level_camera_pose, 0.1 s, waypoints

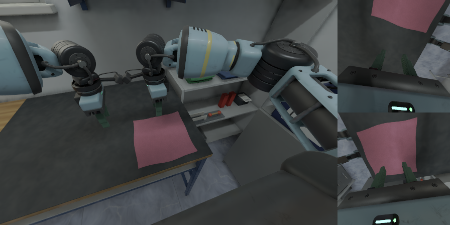R -45 324 345, 0 100 -1, -31 1 95, 45. L -223 323 290, -1 100 -1, 32 0 -95, 45. Base. Head -18 45. Camera 486, 0 71 71, 100 0 0
R489581336500600499469501595045 L444581323499600499532500405045 B500500500 E500500

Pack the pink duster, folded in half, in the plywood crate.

L444581322499600499533499406045 B498469500 E498499
